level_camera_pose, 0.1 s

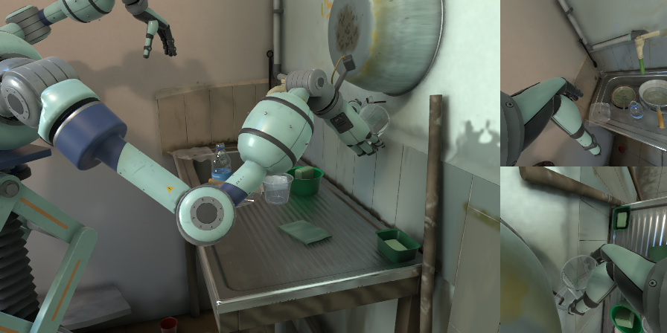R 261 205 890, 53 15 84, 40 82 -40, 88, tips 16 -2 124, 21 105 125, 4 97 126, -12 99 122. L -275 59 1264, 0 100 0, -50 0 -86, 96, tips 15 12 123, 21 -106 124, 4 -106 125, -13 -107 122. Camera 445, -1 32 95, 100 2 0
R565551473553515584540582460088t500500500i500500500m500500500r500500500 L431515566500600500450500414096t500500500i500500500m500500500r500500500

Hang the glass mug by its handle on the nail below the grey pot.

R565551472553515584540582460090t500499500i500501500m500501500r500499500
